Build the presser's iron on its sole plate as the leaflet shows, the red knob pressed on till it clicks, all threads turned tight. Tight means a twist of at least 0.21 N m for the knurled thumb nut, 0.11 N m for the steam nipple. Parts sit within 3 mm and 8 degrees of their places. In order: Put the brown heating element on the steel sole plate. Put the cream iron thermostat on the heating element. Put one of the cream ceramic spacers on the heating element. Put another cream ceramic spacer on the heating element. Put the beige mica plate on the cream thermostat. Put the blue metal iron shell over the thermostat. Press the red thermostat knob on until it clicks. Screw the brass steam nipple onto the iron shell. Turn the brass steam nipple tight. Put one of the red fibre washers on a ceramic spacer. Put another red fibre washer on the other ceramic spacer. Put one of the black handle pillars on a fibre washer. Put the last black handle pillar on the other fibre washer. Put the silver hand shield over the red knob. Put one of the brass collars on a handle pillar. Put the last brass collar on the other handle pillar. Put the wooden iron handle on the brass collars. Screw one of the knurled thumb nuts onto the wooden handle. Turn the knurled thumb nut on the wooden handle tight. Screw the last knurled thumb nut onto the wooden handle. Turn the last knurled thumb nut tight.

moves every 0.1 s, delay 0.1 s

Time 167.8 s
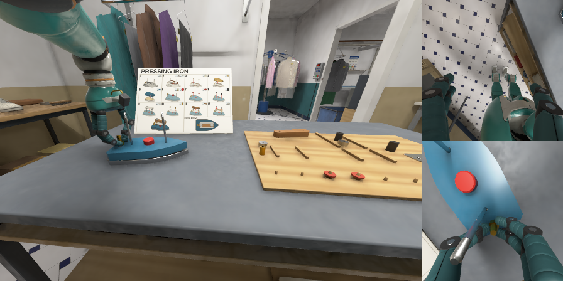C523 R431541342502600504461504408007t500487644i512512646m488510646e468478276 L429478228500600499561500579126t500575645i512426647m488426647e396449169 E448523

hold
hold
hold
hold
R500500500500504500500t500511495i500492497
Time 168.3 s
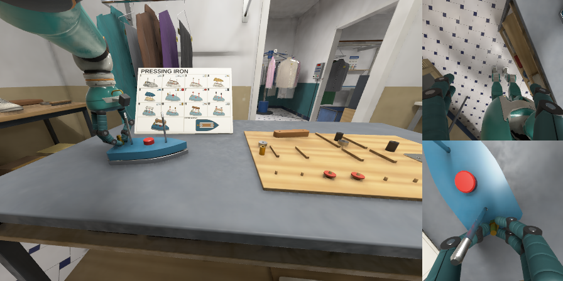C523 R431541342502600504463504407007t500487645i512512646m488510646e468478276 L429478228500600499561500579126t500575645i512426647m488426647e396449169 E448523

R500500500500507500500m500492497
R500500500500506500500i500493497
hold
hold
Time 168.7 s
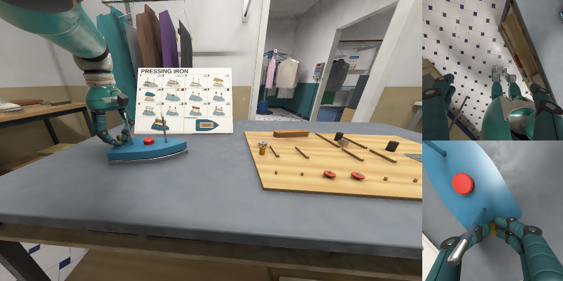C523 R431541342502600503456504410007t500487645i512512646m488511646e468478277 L429478228500600499561500579126t500575645i512426647m488426647e396449169 E448523

R500500500501503500500t500510496m500492497
R500500500501506500500
hold
hold
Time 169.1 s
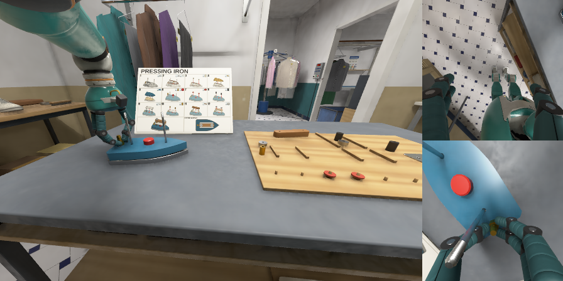C523 R431541342503600504452505412007t500487645i512512646m488511646e468478276 L429478228500600499561500579126t500575645i512426647m488426647e396449169 E448523

R500500500500495500500t500508497i500495499m500494498
R500500500499490500500t500503499i500498499m500498499
R500500500499493500500t500499500i500501500m500501500
R500501500500497500500t500498500i500502500m500502500
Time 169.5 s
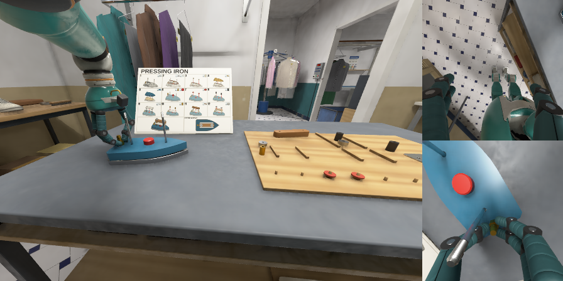C523 R431541342502600504458504409008t500486645i512512646m488511646e468478276 L429478228500600499561500579126t500575645i512426647m488426647e396449169 E448523

Rt500497500i500503500m500503500
Rt500497500i500504500m500504500
Rt500497500
Rt500499500i500503500m500503500
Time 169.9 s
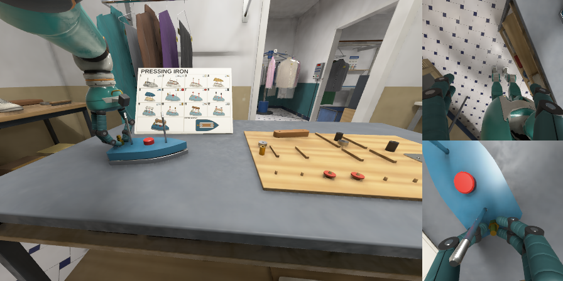C523 R431541342502600504461504408013t500483645i512514646m488513646e468478276 L429478228500600500561500579126t500575645i512426647m488426647e396449169 E448523

R500500500i500503500m500503500
hold
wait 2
R500495500
R500490500i500499500m500499500
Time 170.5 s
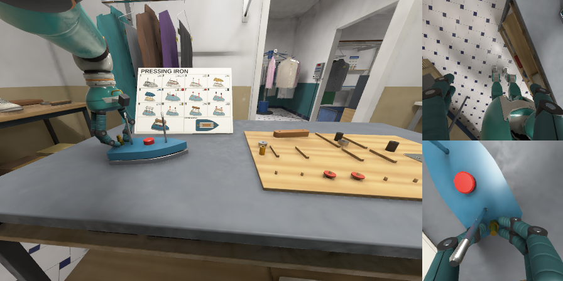C523 R431540342502600504461504408018t500482645i512518646m488517646e468478276 L429478229500600499561500579126t500575645i512426647m488426647e396449169 E448523

R500483500t500499500i500499501m500501501
R500480500i500500501
R499481500
R500487500t500499500i500501500m500501500
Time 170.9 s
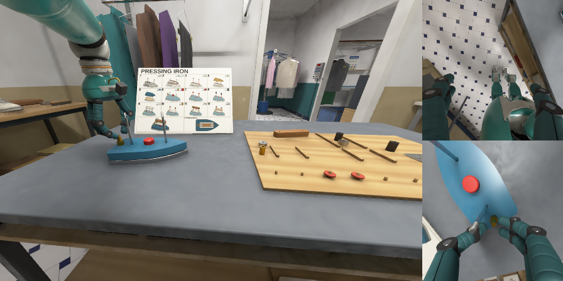C523 R431533342502600504461504408019t500481645i512518646m488518647e468475276 L429478228500600500561500579126t500575645i512426647m488426647e396449169 E448523

hold
R500498500
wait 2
Rt500497501i500503501m500503501
Rt500484505i500516504m500516504
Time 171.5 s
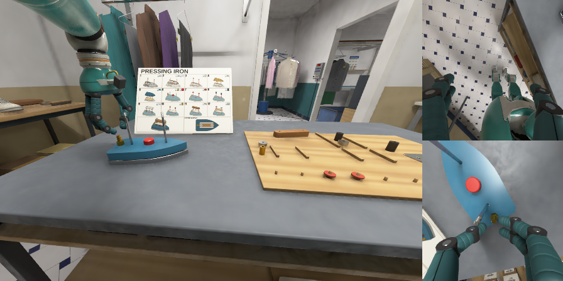C523 R431531342502600504461504408021t500480645i512519647m488519647e468473276 L429478228500600499561500579126t500575645i512426647m488426647e396449169 E448523

Rt500468505i500536504m500531504
Rt500454501i500543501m500546500
Rt500460496i500539496m500537497
Ri500525495m500526495
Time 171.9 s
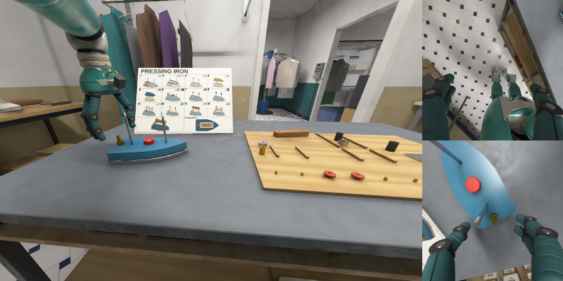C523 R431531342502600504461504408096t500442651i512556651m488556651e468473276 L429478228500600499561500579126t500575645i512426647m488426647e396449169 E448523

Rt500489496
Rm500506498
Rt500498499
R500496500
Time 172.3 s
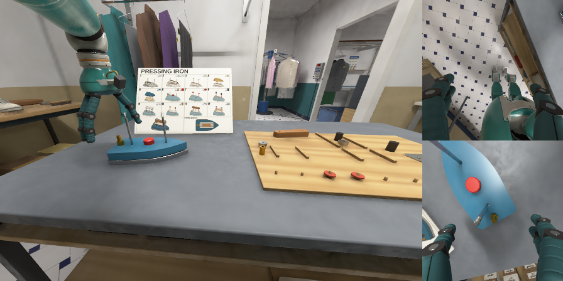C523 R431531342502600504461504408126t500426646i512574647m488573647e468473276 L429478228500600499561500579126t500575645i512426647m488426647e396449169 E448523

R500487500
R501474500t500509500i500491500m500491500
R504462500t500513500i500488500m500488500
R516466498t500512500i500489500m500488500
